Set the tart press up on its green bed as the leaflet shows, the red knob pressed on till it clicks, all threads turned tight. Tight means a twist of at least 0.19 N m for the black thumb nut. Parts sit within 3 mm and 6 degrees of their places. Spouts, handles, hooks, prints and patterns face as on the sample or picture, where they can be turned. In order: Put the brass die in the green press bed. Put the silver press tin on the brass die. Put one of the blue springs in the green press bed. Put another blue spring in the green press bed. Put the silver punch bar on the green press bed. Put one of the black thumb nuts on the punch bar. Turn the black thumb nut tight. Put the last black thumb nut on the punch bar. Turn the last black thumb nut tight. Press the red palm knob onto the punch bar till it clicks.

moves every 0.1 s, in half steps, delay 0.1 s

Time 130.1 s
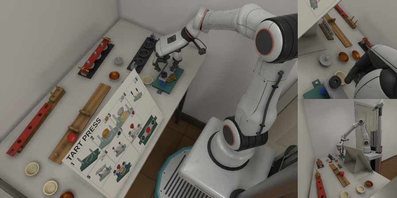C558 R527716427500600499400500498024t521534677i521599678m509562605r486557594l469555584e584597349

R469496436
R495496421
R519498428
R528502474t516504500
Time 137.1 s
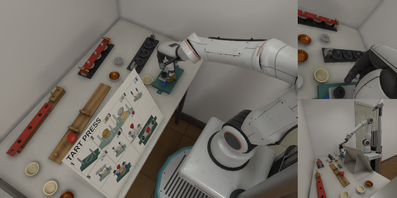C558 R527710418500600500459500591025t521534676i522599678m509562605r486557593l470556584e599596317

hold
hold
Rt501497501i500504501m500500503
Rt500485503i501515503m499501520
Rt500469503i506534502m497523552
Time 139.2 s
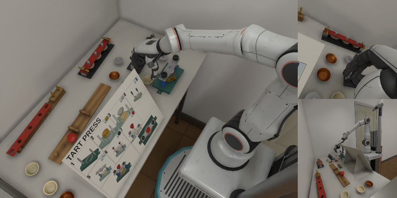C558 R502708416500600498427502568075t522519677i534613678m509617678r486557593l470556584e591594328

R413506488496464505500t500509500i500495500m500488500
R412506483496464505500t500508500i500494500m500494500
R414504479496464505500t500502500m500494500
R417504473495462504500i500499500m500499500
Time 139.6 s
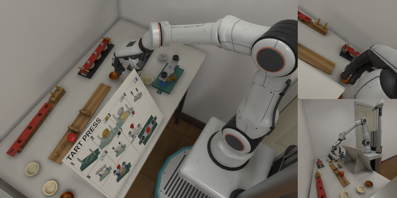C558 R483710413500600496411502546053t522530677i534604678m509605678r486557593l470556584e580595340

R419502463495464504500t500507498i499496499m500494498r500500498l500500499
R421504449494464505500t500501500i500499500m500499500r499500500l500500501
R426504435494464505500t500506499i500496499m500497499r500500499l500500499
R432504426494464502500t500498501i500501501m500501501r500500501l501500501
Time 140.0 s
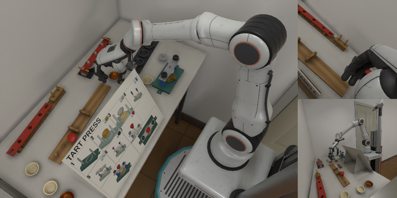C558 R466711404501600492402503519047t522532676i533601678m509601678r486557593l469556584e570598347

R435504421494464502500i500501500r500500501
R439508416491464502500
R442512413491464502500
R444514412493464500500
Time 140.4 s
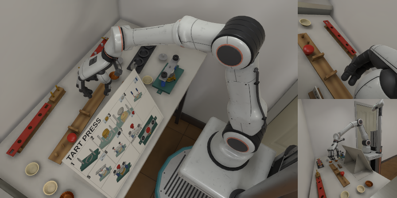C558 R452713386505599489400504492048t522531677i533601678m509601678r486557594l470556585e560602350

R445516411493464500500
R447516410494464499500
R450518410496464501500
R449518409496464501500
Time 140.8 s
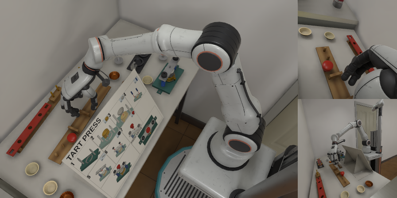C558 R440717367509599488406505465049t522531677i534601678m509601678r486557594l470556585e549607351

R452520416494466499500
R457522427496470501500
R468522441496476501500
R482518463497486500500
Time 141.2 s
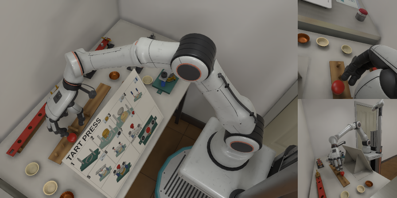C558 R430721350513599489418505443049t522531677i534601678m509601678r486557594l470556585e536615349

R491516482498492501500
R498508494
R502500499
hold
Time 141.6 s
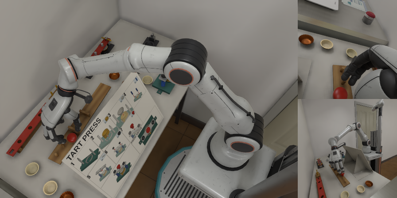C558 R427724346514598489421504439049t522531677i534601678m509601678r486557594l470556585e531618349

hold
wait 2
R504496502
hold
hold
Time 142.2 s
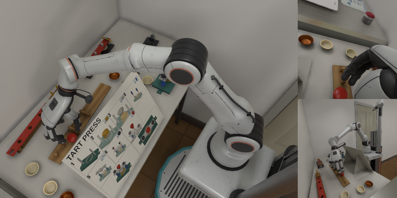C558 R428724346513598489421504439049t522531677i534601678m509601678r486557594l470556585e532618349

hold
R504508499
R504520499
R503532500
R502532499498500501500
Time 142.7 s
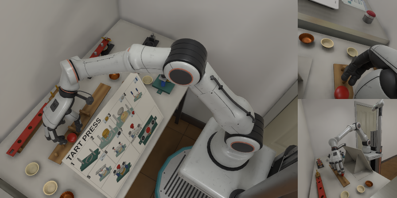C558 R428727346514598489421504439049t522531677i534601678m509601678r486557594l470556585e531619349

R503524500
R503514500
R503508500
hold
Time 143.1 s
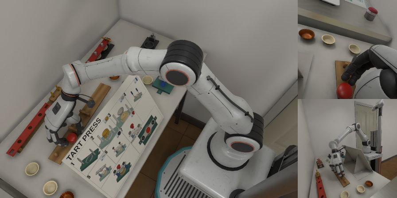C558 R428732346513598488421503439049t522531677i534601678m509601678r486557594l470556585e529621350

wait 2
Rt500507500i500495500m500494500
Rt500512500i500490500m500488500
Rt500503500i500497501m500498500
Rt500509498i500496499m500496498r500500498l500500498
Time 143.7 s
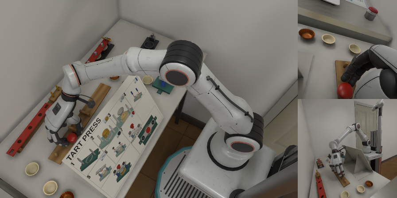C558 R428733346513598488421503439037t522538677i534596678m509595678r486557594l470556585e529621350

Rt501522493i499492497m500490495r500500496l500500496
Rt503536487i498483494m500481493r500500496
R505490504t503536487i498483495m499480493r500500496l501501496
R509476508t502528491i498486496m499483494r500500496l501501496
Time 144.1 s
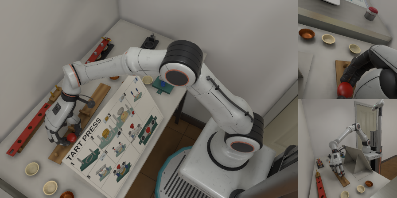C558 R428733346513598488421503439029t522543676i534593677m509594677r486557590l470556581e529621350

R520458520t501523493i498489497m499486495r500501496
R536444538i498490498r500501496l500501497
R549440558r500501496l500501497
R560442573t501526492i498488497m500485495r500501496l500501497
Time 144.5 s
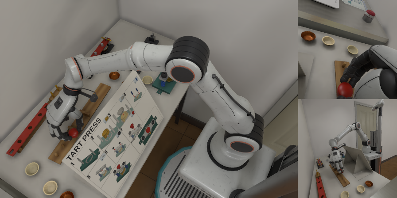C558 R432725350513598488421503439029t522542676i533592677m508594678r486557585l470557577e534617350

R566452578t501528491i498487496m500484494r499501497l500501497
R567458579500502497500r499501497
R569464581m500485494r499502498l500501498
R571470581500502497500t501527492i499488497
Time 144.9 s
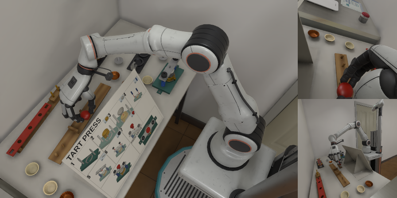C558 R445715366512599488420502440029t522543676i533592677m508593678r486558581l469559573e544610354

R574474582499504498500
R577478582499504498500t501526492i499489497m500486495r500502499
R583480580500504497500t501524492
R584482575500504497500t500523493i498490497m500487495
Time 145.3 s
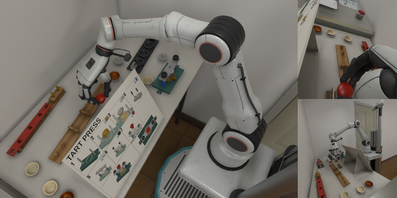C558 R460709384511599487419502442029t522543676i534592678m509594678r486560580l469560572e553607358

R589484571500504497500t500522493
R591488567500506497500i498491497
R594492562500508497500
R596494558500508497500
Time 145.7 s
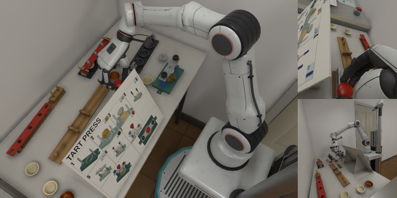C558 R478706399511599487416502445029t522542676i533592678m509594678r486561579l469560572e562604360

R598496556500508497500
R599496555500510497500t500524493i499490497
R598498554499510496500
R599496555500508497500
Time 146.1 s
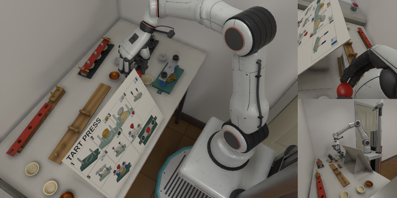C558 R499705411509599486413501451029t522542676i533592677m509594678r486561579l469560572e570602361

R597498555500508497500
R598498556500508497500
R594500555500508497500
R589504551500506497500
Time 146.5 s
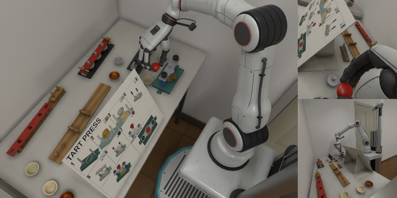C558 R519705423509599485409502458029t522542676i534592677m509594678r486561579l469560572e576602363

R572510539499504496500
R545514526
R522512513500502497500
R508508504
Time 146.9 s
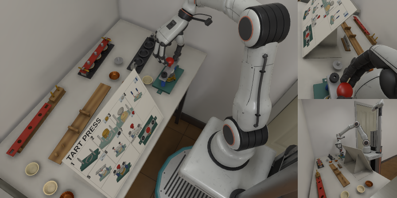C558 R534706432509598484408502461029t522542676i534592677m509594678r486561579l469560572e580603367

Rt500520494i499492498m500488495
Rt500515496i499494499m500490497
hold
Rm499490496
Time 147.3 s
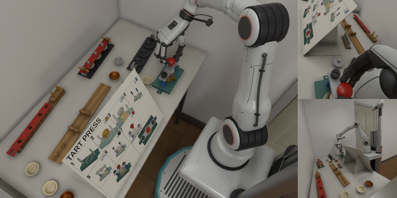C558 R535708432509598484408503462029t522542676i534592677m509594678r486561579l469560572e580603368

hold
R499498496
hold
hold
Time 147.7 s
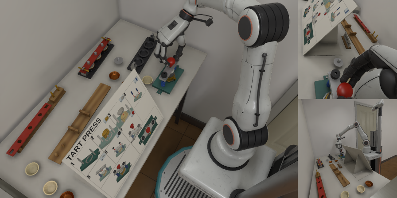C558 R535708432509598485408503462030t522542676i534592678m508594678r486561579l469560572e580603368

hold
R500504500498500501500
R500508503497500502500
R500508503
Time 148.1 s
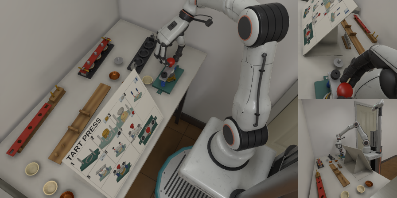C558 R535708432509598484408502462030t522542676i534592678m508594678r486561579l469560572e580604368

R500506500
R500506497
R500506497
hold
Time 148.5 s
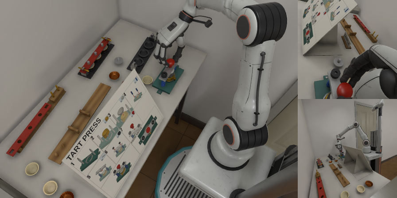C558 R535710433509598483408501462030t522542676i534592678m508594678r486561579l469560572e580604370

R502500499
hold
hold
R502508499t500522493i498491497m500487495
R502518499501500502500t501524493i498490497m500486495
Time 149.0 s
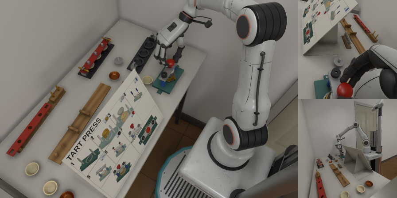C558 R535711433508598483408501462030t522542676i534592678m508594678r486561579l469560572e580604370

R500524497t501526492i498488497m500485495
R502524499
R502532499t502530490i498487496m500484495
R503540498t502534488i498485495m499483494
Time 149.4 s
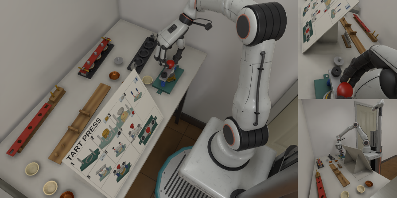C558 R535713433507598484408500462029t523542676i534592677m509593677r486561579l469560572e580605371

Rt502537486i498483495m499481493
R503538498
hold
hold
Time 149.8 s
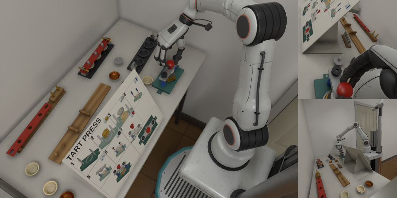C558 R535713433507598484408500462028t524542676i535591677m509592677r486561579l469560572e580605371

R502524496
R502510496
R502502496
R503496498500500500500
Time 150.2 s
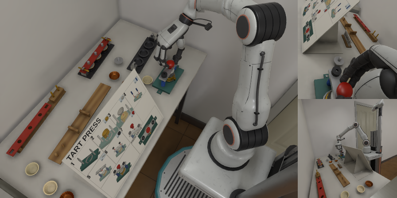C558 R535713433507598484408501462028t524542676i534591677m509592677r486561579l469560572e580605371

R503496498
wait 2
Rt501519495i498492498m500490497
Rt501500500i500499500m500499500
Rt500499500i500501500m500501500
Rt500499500i500501500m500501500
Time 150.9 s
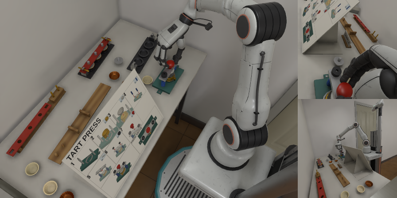C558 R535712433507598484408500462031t524541676i534592678m509594678r486561579l469560572e580605370

Rt500499500i500502500m500502500
Rt500498500i500502500m500502500
R500498497t499491500i500509500m500509500r500498505l501498504
Rt498491500m500510500l500498504
Ri499505500m500506500r500498510l501497508
Rm501500500r500498507l500499505
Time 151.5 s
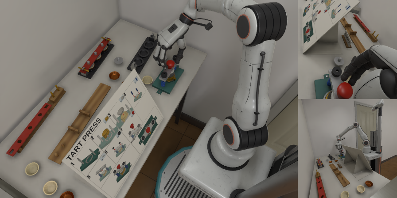C558 R535712432507598484408501462048t523533676i534602678m509603678r486559583l469558575e580605370

R502492499m500498500r500500505l500500504
R502478499r500500503l501500502
R503460498t499500500r500500503l501500502
R508442494l501500502
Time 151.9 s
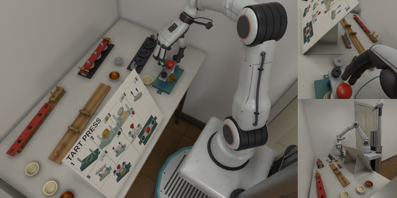C558 R535710432507598484408500462051t522530676i533602678m509603678r486558591l469557581e580604370

R520434487r500499502l500500502
R536436478
R548446471l501499501
R555456466l501499501
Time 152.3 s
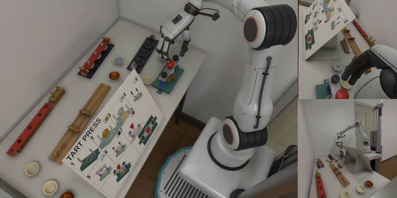C558 R539697430507599484408501462051t521530676i533602678m509603678r486557594l469556584e583601362

R548468471
R536480478
R520490487
R510498493
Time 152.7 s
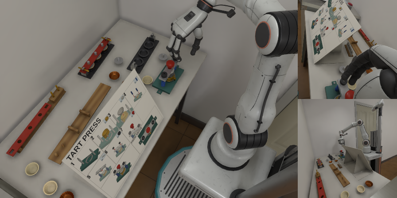C558 R549690424506599485408500462051t521530676i533602678m509603678r486557594l470555585e586598354

hold
hold
hold
hold
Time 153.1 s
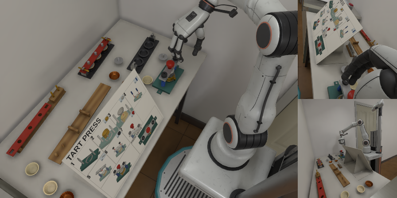C558 R550690424507598484408501462051t521530676i533602678m509603678r486557594l470555585e586598354

hold
hold
hold
hold
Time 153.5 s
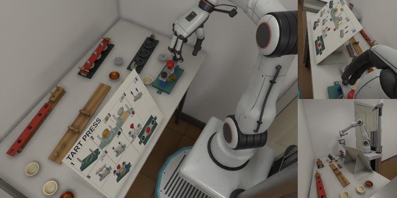C558 R550690424507598484408501462051t521530676i533602678m509603678r486557594l470555585e586598354

hold
hold
hold
hold
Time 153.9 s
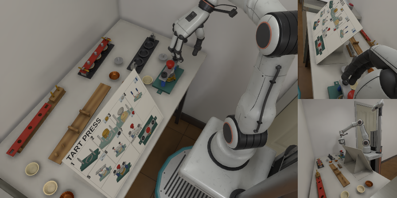C558 R550690424507598484408501462051t521530676i533602678m509603678r486557594l470555585e586598354

done
